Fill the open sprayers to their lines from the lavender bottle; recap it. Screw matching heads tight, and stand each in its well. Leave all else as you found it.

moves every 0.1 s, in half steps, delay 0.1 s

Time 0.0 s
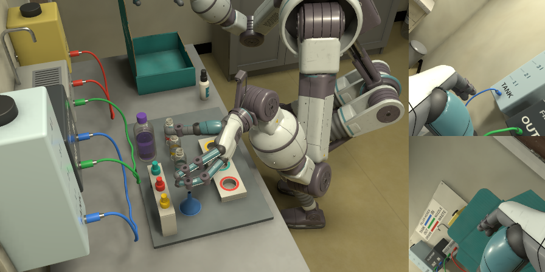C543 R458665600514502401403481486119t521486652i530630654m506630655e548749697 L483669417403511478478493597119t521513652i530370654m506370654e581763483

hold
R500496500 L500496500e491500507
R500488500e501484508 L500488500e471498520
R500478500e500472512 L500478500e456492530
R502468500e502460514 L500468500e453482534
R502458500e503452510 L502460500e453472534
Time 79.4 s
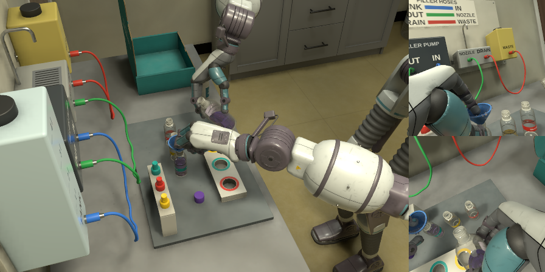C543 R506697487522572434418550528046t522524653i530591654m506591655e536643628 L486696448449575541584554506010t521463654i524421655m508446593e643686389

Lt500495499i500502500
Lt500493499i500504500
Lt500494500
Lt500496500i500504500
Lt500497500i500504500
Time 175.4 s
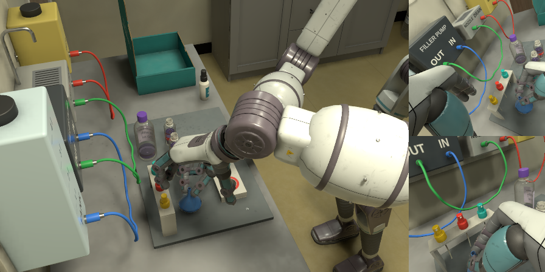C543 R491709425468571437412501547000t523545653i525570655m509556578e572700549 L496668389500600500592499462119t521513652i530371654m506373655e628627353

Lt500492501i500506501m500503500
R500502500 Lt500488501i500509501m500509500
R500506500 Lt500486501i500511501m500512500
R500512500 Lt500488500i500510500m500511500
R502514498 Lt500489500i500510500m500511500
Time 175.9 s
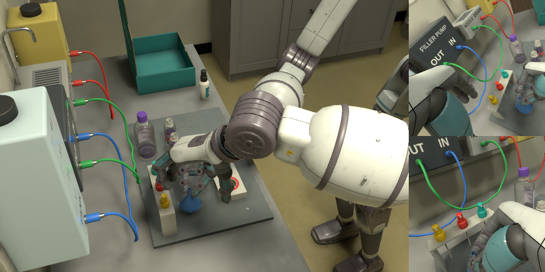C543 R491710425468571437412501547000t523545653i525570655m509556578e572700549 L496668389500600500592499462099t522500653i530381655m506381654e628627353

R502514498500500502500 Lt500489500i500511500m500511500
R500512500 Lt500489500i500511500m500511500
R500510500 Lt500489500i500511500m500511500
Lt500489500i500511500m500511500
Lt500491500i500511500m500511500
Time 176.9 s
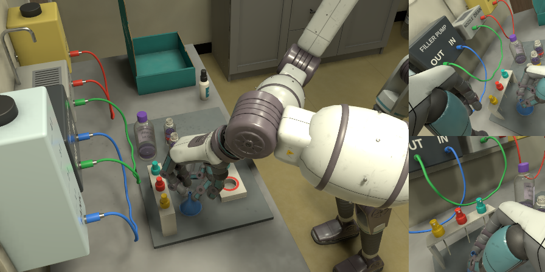C543 R491713424467571437412500547000t523545653i525570655m509556578e573700549 L496668389500600500592499462038t521471653i530413655m506412654e628627353

Rt500499500i500501500 Lt500501500m500501500
Lt500496499i500504499m500501499
Ri500501500 Lt500499500i500500499m500501500
R502498502t500499500i500501500 Lt500499500i500501500m500501500
R503494506t500498500i500502500 Lt500497500i500502500m500502500
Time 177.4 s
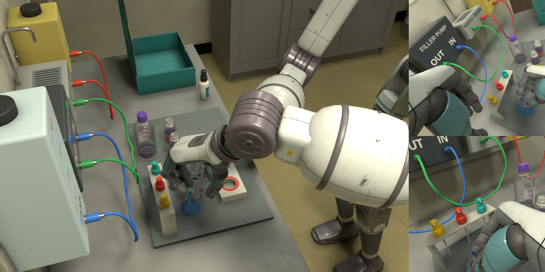C543 R491713424467571437412500547000t522543653i525572656m509556578e573700549 L496668389500600500592499462033t522469653i530417654m506415654e628627353

R506486513t500494500i499507499m500499503 Lt501493498i500505499m500502499
R509478519t500491500i499509499m500498508 Lt500499500i500498500m500500501
R515468524498502502500t499489500i498511500m500498509e504502519 Lm500499501
R519462527495508503500t499489500i498510500m500500504e508504515 Li500496501
R521452521489516507500i498508500m500500503e520510503
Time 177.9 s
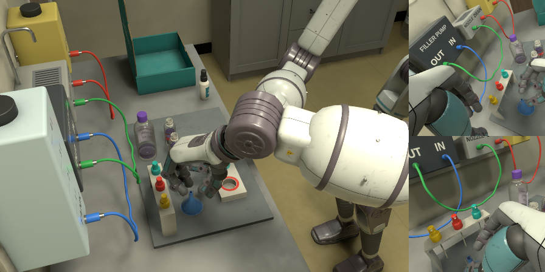C543 R493708429466570437412500548015t522533653i524582655m509554586e574701552 L496668389500600500592499462031t522467653i530416654m506416655e628627353

R526448514485522510500m500500503e534514486
R527444508480526513500m500500503e540516475
R524446505480528513500m500500503e539512469
R518460502485524510500m500500503
R512474500491516509500
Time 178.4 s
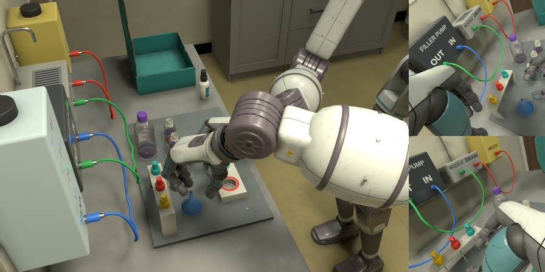C543 R498694432448557437423501564023t521527653i522589655m509554590e582704550 L496668389501600500592499462032t522468653i530416655m506416655e628627353

R506488501495508505500m500501502
R502496500
hold
Rm500500501
hold
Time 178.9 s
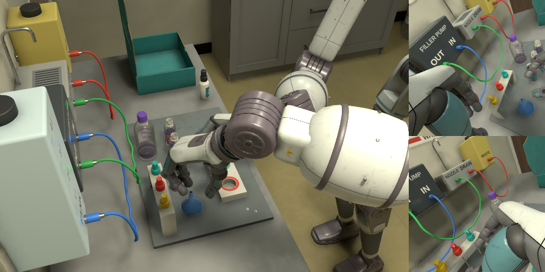C543 R499692432443554438427501568024t521527653i522589655m509555592e584705547 L496668389500600500592499462032t522468653i530416655m506416655e628627353

Ri500501500
Rt500493501i500509501m499501506
Rt500479502i502519502m498512535
Rt501471501i505533500m497545557
Rt501470498i507530497m498572551
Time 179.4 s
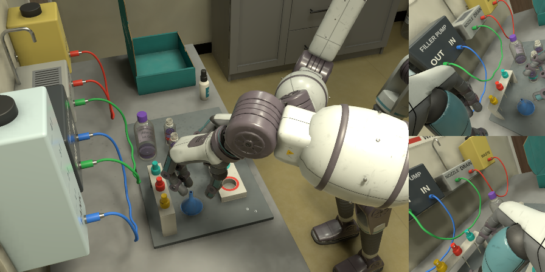C543 R499692432443554438427501568045t521515655i523603657m507558615e584705547 L496668389500600500592499462032t522468653i530416655m506416655e628627353

Rt500477496i506521496m499564526
Rm500531504
Rm500512499
hold
hold
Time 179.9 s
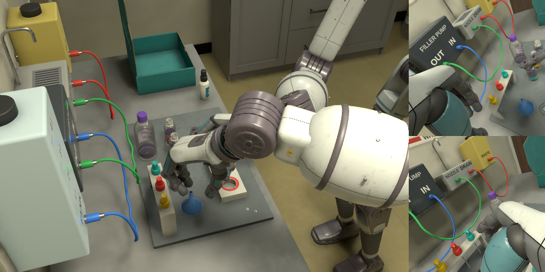C543 R499692432443554438427501568119t521487652i530625655m506628654e584705547 L496668389500600500592499462032t522468653i530416655m506416655e628627353

R499502510t500509502i500500499m500495501 L493504507500496500500
R499506524t500512502i500497500m500490501 L486510516500490500500
R500510546t500514501i500494499m500488500e506508545 L473522535500482500500
R499514568498500500500t500512500i500495498m500489499e507510566 L461530551500472500500
R496518588t500510500m500490500e513510586 L449540566500464500500
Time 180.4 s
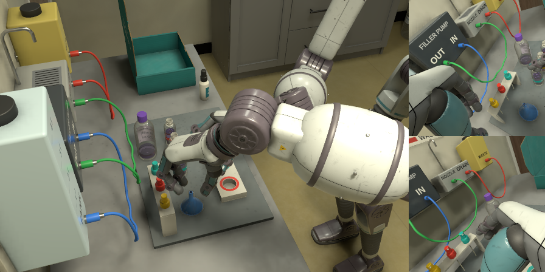C543 R499693438443554438427501568098t521500653i529618656m506619655e585705551 L492671393501600500595499470032t522468653i530416655m506416655e625628354

R495522600t500510500i500496499m500489500e517508597 L440544573500458502500
R494522602500500502500t500511500i500494500m500489500e519504601 L437546576500456502500
R492522602t500511500i500491500m500489500e516500603 L439548577498456502500
R482522601498500502500t500510500i500489500m500489500e511494600 L444544569498460502500
R473520597t500509500i500489500m500489500e507488596 L452538560498466502500
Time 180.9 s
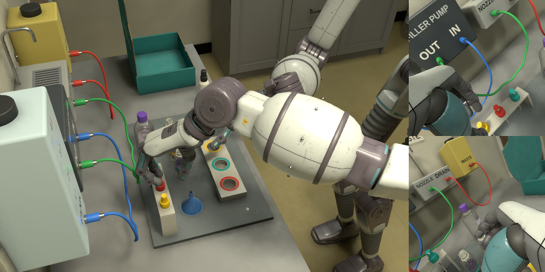C543 R498698463442553437427501568069t521516653i529608654m506602654e589707575 L477682411501600500600499506032t522468653i530416655m506416655e609638364

R463522596t500507500i500489500m500495500e502484591 L464526544500476500500
R457522591500500502500t500501500i500489500m500495500e498480587 L478518527500484500500
R454522587t500501500i500495500e497478580 L490510511
R453522578t500498500i501500500m500499500e497476570 L497504504498498502500
R458522559t500506499i500497499m500498499e495480550
